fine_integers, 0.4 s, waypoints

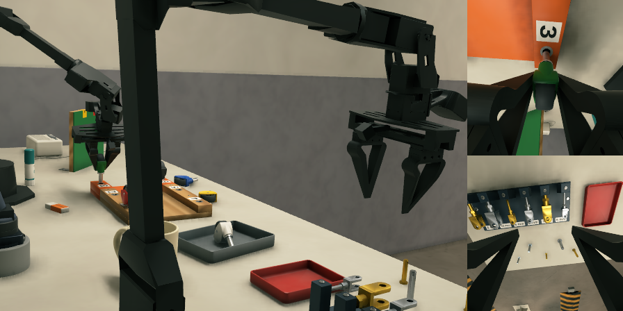R 395 -469 1019, 1 5 -100, 4 100 5, 66. L 317 405 897, 3 39 -92, -100 5 -1, 23. Camera -168 -961 1190, 54 83 -18, 84 -54 5
39538,-46884,101858,697,31320,709,6600,31719,40523,89704,-19461,20472,3857,2292

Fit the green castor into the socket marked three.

39536,-46880,101860,695,31324,706,6600,31872,40591,89539,-19338,20491,3825,1876
